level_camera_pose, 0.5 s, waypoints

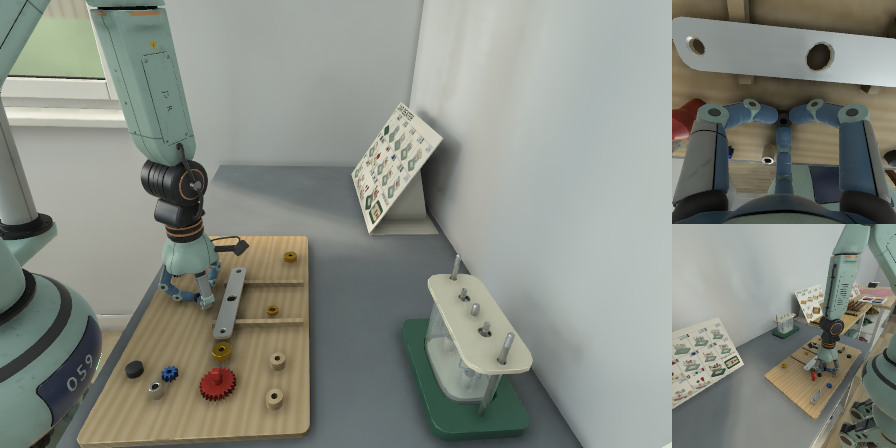R -245 481 530, 0 100 1, -36 1 -93, 16, tips 0 -16 131, 14 7 131, -13 8 131. Base. Camera 492, 2 49 87, 100 -4 0
R439620383500600501464501407016t500500500i500500500m500500500 B500500500

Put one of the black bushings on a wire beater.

R443613380500600500464500407001t500510494i486492490m514492490
